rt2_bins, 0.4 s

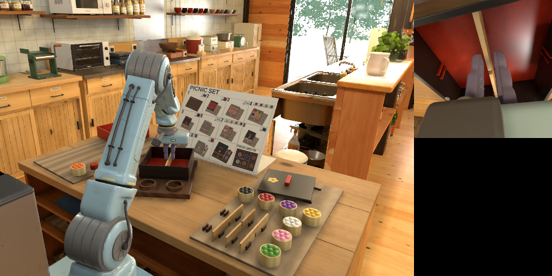R 535 217 66, 0 -1 -100, 51 -86 1, 13. Base. Camera -305 -529 563, 77 53 -36, 57 -82 2

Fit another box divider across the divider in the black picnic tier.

0 116 100 165 128 128 123 198 128 128 128
